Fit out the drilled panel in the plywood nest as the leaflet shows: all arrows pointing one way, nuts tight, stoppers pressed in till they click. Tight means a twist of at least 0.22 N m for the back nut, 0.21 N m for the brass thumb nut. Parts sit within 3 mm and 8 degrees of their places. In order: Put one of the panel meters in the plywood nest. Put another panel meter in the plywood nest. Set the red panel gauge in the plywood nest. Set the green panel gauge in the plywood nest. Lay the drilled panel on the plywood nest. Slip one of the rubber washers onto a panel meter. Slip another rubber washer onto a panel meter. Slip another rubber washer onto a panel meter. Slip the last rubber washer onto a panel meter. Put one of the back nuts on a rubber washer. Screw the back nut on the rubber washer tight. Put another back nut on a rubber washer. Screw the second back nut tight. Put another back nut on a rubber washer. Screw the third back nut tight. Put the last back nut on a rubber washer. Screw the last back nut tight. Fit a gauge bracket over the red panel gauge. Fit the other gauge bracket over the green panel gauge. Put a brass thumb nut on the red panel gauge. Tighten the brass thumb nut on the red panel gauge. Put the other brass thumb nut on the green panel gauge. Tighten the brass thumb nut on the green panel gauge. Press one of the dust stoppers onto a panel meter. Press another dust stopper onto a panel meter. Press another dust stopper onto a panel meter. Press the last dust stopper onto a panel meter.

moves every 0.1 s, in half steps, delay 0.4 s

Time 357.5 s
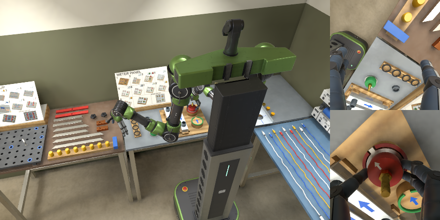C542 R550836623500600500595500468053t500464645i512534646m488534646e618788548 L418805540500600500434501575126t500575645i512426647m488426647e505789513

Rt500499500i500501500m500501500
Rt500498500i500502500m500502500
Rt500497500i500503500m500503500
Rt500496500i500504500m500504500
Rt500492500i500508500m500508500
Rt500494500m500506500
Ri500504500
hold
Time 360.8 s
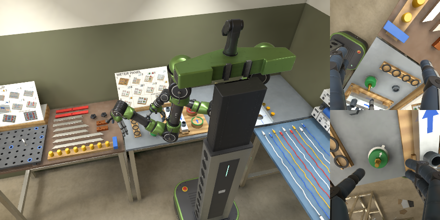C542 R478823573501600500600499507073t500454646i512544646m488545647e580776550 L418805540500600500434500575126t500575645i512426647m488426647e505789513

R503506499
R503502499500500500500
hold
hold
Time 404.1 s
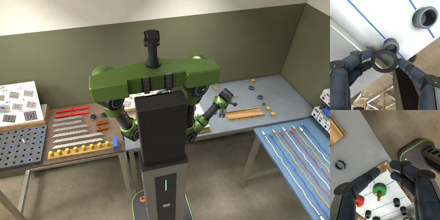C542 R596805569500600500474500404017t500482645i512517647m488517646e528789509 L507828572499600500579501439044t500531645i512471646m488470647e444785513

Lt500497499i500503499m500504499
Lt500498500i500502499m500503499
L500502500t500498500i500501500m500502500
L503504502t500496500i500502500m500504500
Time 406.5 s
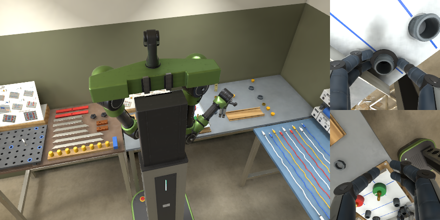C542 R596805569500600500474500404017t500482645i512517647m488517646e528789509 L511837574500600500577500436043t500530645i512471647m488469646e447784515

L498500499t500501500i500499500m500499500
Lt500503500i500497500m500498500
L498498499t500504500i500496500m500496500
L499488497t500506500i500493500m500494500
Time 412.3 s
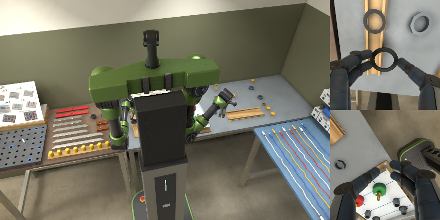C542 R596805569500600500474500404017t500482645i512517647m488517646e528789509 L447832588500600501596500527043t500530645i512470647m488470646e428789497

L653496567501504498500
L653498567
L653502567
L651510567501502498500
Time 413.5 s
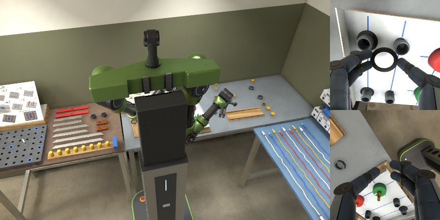C542 R596805569500600500474500404017t500482645i512517647m488517646e528789509 L515826618499600499597501523043t500530645i512470647m488470646e456770539

hold
hold
hold
hold
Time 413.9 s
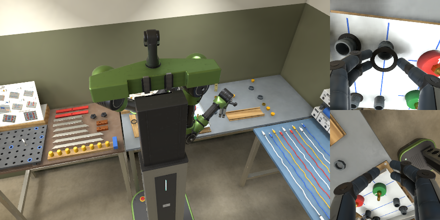C542 R596805569500600500474500404017t500482645i512517647m488517646e527789509 L521829621500600500597500522043t500530645i512470647m488470646e459766543

hold
L496498495
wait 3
L498498499
L499500502
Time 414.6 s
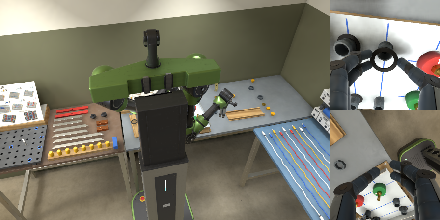C542 R596805569500600500474500404017t500482645i512517647m488517646e528789509 L521830621500600500597500522043t500530645i512470647m488470646e459766543

L499502506
L498504508
L497506510
L498508508
L498510503
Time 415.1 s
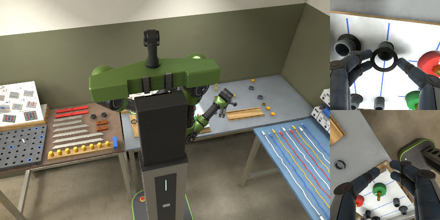C542 R596805569500600500474500404017t500482645i512517647m488517646e528789509 L521830621500600500597500522043t500530645i512470647m488470646e459766543

L500510500500500500500
L499512497
L499512497
L499512497
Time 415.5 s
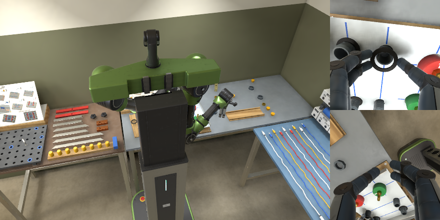C542 R596805569500600500474500404017t500482645i512517647m488517646e528789509 L520831623500600500597500522043t500530645i512470647m488470646e460764544

L499512497
L499512497
L499512497
L498512496
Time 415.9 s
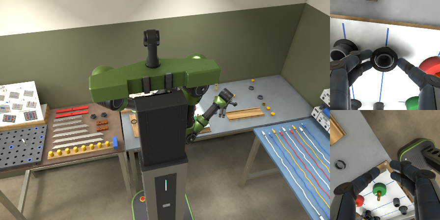C542 R596805569500600500474500404017t500482645i512517647m488517646e528789509 L521833623500600500597500522043t500530645i512470647m488470646e460764545

L497508498
hold
L498502499
L499500497
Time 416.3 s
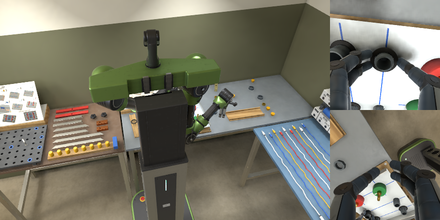C542 R596805569500600500474500404017t500482645i512517647m488517646e528789509 L521836623500600500597500522043t500530645i512470647m488470646e460763546

hold
hold
hold
hold
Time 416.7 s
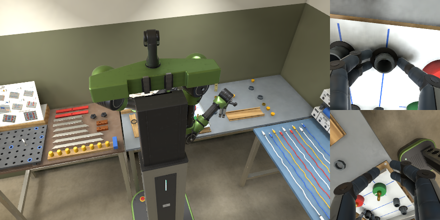C542 R596805569500600500474500404017t500482645i512517647m488517646e528789509 L521837623500600500597500522043t500530645i512470647m488470646e460763546

Lt500498500i500502500m500502500
L498496499t500501500i500499500m500499500
Lt500502500i500498500m500498500
L498486499t500503500i500497500m500497500
L497474498t500504500i500496500m500496500
L487452495t500508500i500492500m500492500
L471436490t500507500
L434438478
L397450470500498500500
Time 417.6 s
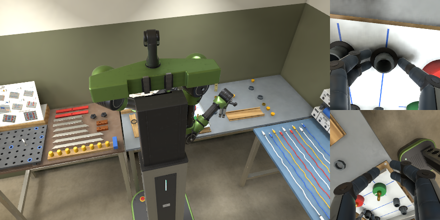C542 R596805569500600500474500404017t500482645i512517647m488517646e528789509 L521836623500600500597500522048t500532645i512468647m488468646e461763546

L364472460t500501500
L347484457499498502500
L339494454499498502500
L337498453499496502500
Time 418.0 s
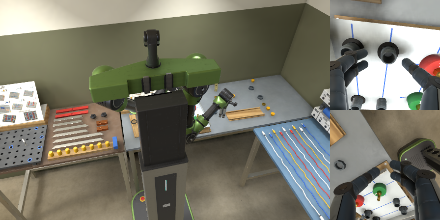C542 R596805569500600500474500404017t500482645i512517647m488517646e528789509 L517828622501600500597499522062t500540645i512461647m488461646e457767543

L337500451
L337500451
L336500452499498502500
L336500452499498502500
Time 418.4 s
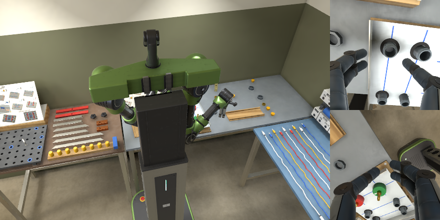C542 R596805569500600500474500404017t500482645i512517647m488517646e528789509 L495824616500600501597499523063t500541645i512460647m488461646e445777532

L337504453
L342510454499498502500
L361530460499498502500
L387548466
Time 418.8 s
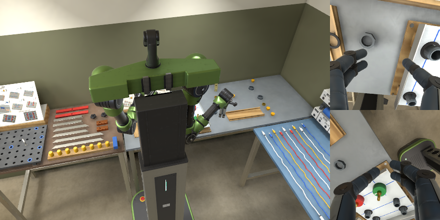C542 R596805569500600500474500404017t500482645i512517647m488517646e528789509 L469824609500600501597499525063t500541645i512460647m488461646e434784521

L419556476497498501500
L447548483
L471530490
hold
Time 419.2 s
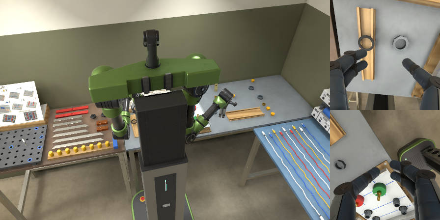C542 R596805569500600500474500404017t500482645i512517647m488517646e528789509 L445826602500600501596500526063t500541645i512460647m488461646e427787513

hold
hold
hold
hold
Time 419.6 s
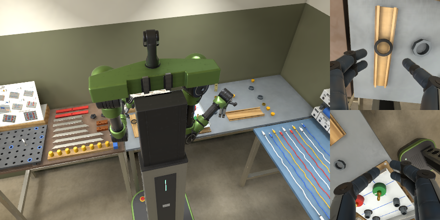C542 R596805569500600500474500404017t500482645i512517647m488517646e528789509 L434834599500600499596500527063t500541645i512460647m488461646e425787509

hold
L502498501
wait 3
L499500497
hold
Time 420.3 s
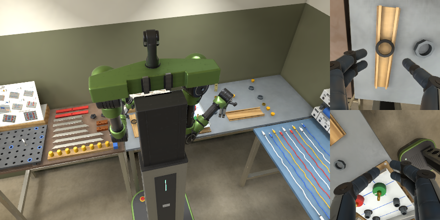C542 R596805569500600500474500404017t500482645i512517647m488517646e528789509 L434834599500600499596500527063t500541645i512460647m488461646e425787509

hold
L499510497t500497500i500502500m500502500
L499524497503500499500t500491499i500506499m500506499
L498542496t500497500i500503500m500503500
L498558496t500501500i500501500m500500501
L497564498t500504501i500499500m500498501
L499562497i500499500
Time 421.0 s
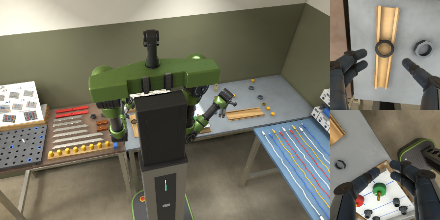C542 R596805569500600500474500404017t500482645i512517647m488517646e528789509 L434835599500600499596500527061t500539645i512461647m488461646e425787509

L499550497
L499534497
L499520497
hold
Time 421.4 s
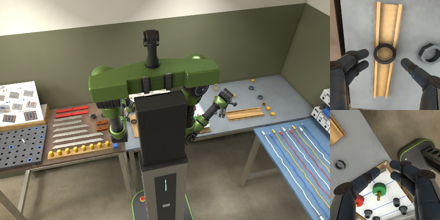C542 R596805569500600500474500404017t500482645i512517647m488517646e528789509 L433844599500600500596500527058t500538645i512463646m488463647e425787509

hold
hold
hold
Lt500495500i500505500m500505500
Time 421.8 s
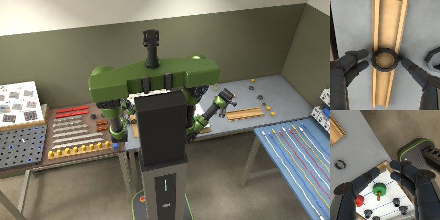C542 R596805569500600500474500404017t500482645i512517647m488517646e528789509 L433850599500600500596500527059t500539646i512463646m488463647e425787509

hold
Lt500495500i500505500m500505500
Lt500495500i500505500m500505500
Lt500491498i500506499m500507499
Lt500497500i500502500m500503500
Lt500494499i500505499m500505499
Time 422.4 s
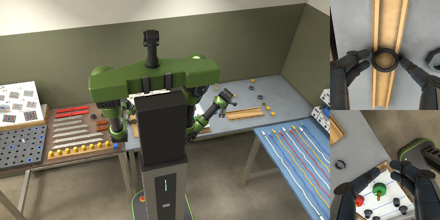C542 R596805569500600500474500404017t500482645i512517647m488517646e528789509 L433850599500600500596500527053t500536646i512466647m488466647e425787509

Lt500491498i500508499m500508498
L500490500i500507499m500507498
L501474498t500492498
L512446495t500494499i500505499m500505499
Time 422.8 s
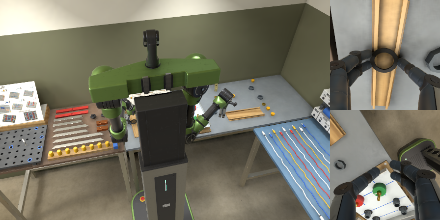C542 R596805569500600500474500404017t500482645i512517647m488517646e528789509 L433850599500600500596500527044t500531645i512470646m488470647e425787509

L531418490t500495499
L563396484500502500500
L593386476500504500500t500495499i500504499m500504499
L623394468500506500500
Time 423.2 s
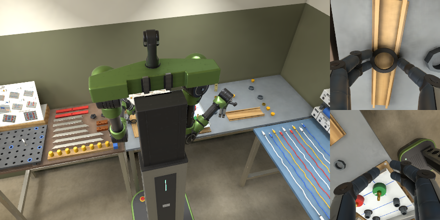C542 R596805569500600500474500404017t500482645i512517647m488517646e528789509 L433849599500600500596500527043t500530645i512470647m488470646e425787509

L642412463500508500500
L658440460498510499500
L667466456498510499500t500494499i500506499m500506499
L673484458499510497500
